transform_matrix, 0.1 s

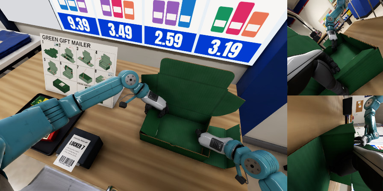R 474 -136 22, 69 4 -73, 0 100 5, 0, tips 14 41 124, 19 53 125, 4 53 124. L 483 75 59, 6 -14 -99, -3 99 -15, 44, tips 15 6 124, 21 -51 124, 4 -55 124. Base. Head 19 50. Camera 145 26 595, 61 21 -77, 33 -94 0
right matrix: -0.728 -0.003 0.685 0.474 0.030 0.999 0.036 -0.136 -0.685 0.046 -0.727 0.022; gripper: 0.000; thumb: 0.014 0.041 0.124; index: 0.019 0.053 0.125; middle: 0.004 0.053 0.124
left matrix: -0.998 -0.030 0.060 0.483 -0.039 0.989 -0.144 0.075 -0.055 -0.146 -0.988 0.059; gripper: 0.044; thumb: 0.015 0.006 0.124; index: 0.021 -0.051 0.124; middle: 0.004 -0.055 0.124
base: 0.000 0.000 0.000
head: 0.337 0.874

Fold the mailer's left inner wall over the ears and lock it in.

right matrix: -0.718 -0.012 0.696 0.474 0.026 0.999 0.044 -0.137 -0.696 0.049 -0.717 0.017; thumb: 0.018 0.067 0.112; index: 0.020 0.034 0.116; middle: 0.004 0.047 0.121
left matrix: -0.993 -0.013 0.121 0.482 -0.030 0.989 -0.142 0.075 -0.118 -0.144 -0.983 0.053; gripper: 0.016; thumb: 0.016 -0.016 0.127; index: 0.020 -0.042 0.120; middle: 0.005 -0.051 0.122
head: 0.340 0.874
